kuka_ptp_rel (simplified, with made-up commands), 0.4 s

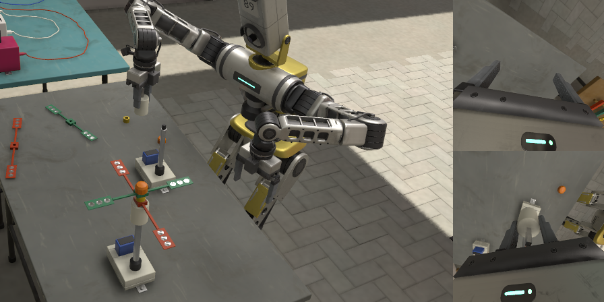R joints 125 34 -105 94 -61 94 132, 434 -146 244, 0 0 -100, -97 -25 0, 40. L joints 134 61 -123 108 -69 91 -139, 400 300 182, 0 0 -100, 0 100 0, 110. Torso joints 326. Base. Camera 1427 948 1177, -65 -48 -59, -67 72 15

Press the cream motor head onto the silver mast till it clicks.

R: PTP_REL {A1 0.85, A2 -15.64, A3 3.75, A4 -14.24, A5 4.20, A6 3.37, A7 2.79}
R: GRIP(0.9)
L: PTP_REL {A1 0.01, A2 -0.05, A3 0.01, A4 0.01, A5 0.02, A6 0.01, A7 0.04}
